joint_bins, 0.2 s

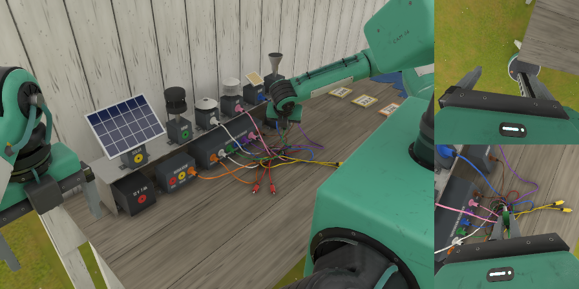R joints 100 62 -115 114 58 -89 119, 561 -433 179, 23 -49 -84, -90 -44 1, 13. L joints 120 74 -85 118 -66 115 -130, 413 389 453, 0 1 -100, 0 -100 -1, 110. Torso joints 726. Base. Camera 18 453 814, 58 -58 -57, -73 -68 -5

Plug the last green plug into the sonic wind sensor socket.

124 111 131 128 120 144 106 0 127 129 128 129 127 127 128 255 131 128 128 128
